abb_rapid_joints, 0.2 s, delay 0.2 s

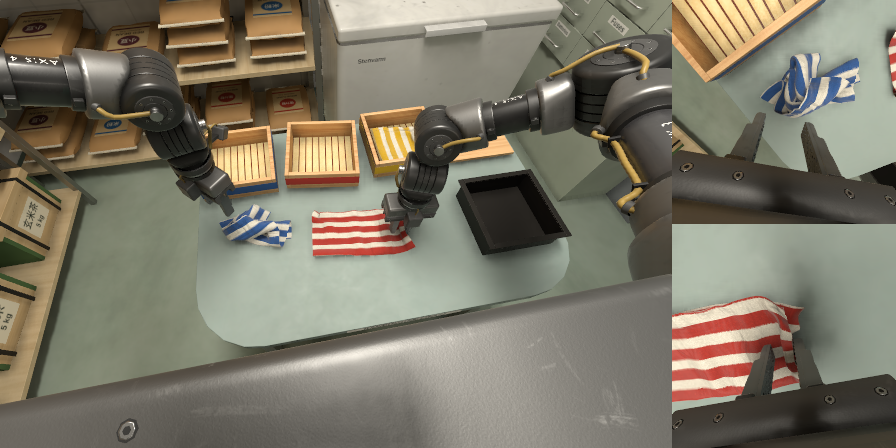R joints 80 33 -116 105 -59 -16 162, 446 -233 18, 0 3 -100, -6 -100 -3, 25. L joints 97 19 -120 97 -62 3 122, 521 170 122, 0 0 -100, -71 -70 0, 45. Torso joints 805. Camera 115 -12 683, 48 -9 -87, -18 -98 0
T_ROB_R: MoveAbsJ [79.6,32.7,-115.9,104.6,-59.3,-15.5,162.4], vmax, fine, tool0;
T_ROB_R: g_MoveTo 24.9;
T_ROB_L: MoveAbsJ [96.5,19.2,-120.1,97.2,-61.6,2.7,121.9], vmax, fine, tool0;
T_ROB_L: g_MoveTo 44.7;
Set_torso [805.0];

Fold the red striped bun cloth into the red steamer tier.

T_ROB_R: MoveAbsJ [79.3,32.6,-115.9,104.2,-59.0,-15.6,162.0], vmax, fine, tool0;
